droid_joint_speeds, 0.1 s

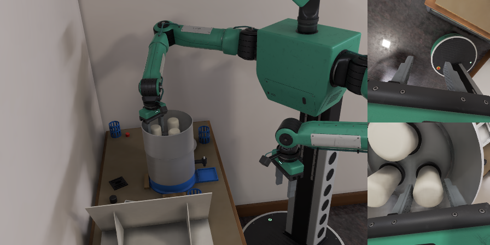R joints 99 67 -114 110 -92 75 129, 522 -384 285, 0 0 -100, 100 7 0, 58. L joints 94 55 -105 124 -94 79 -132, 465 229 308, 0 0 -100, -38 -93 0, 58. Torso joints 815. Base. Camera 1319 784 1150, -55 -67 -51, -75 66 -6

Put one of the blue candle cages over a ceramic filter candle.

[0.00, 0.00, 0.00, 0.00, 0.00, 0.00, 0.00, 0.43, 0.00, 0.00, 0.00, 0.00, 0.00, 0.00, 0.00, 0.47, 0.000, 0.000, 0.000, 0.00]
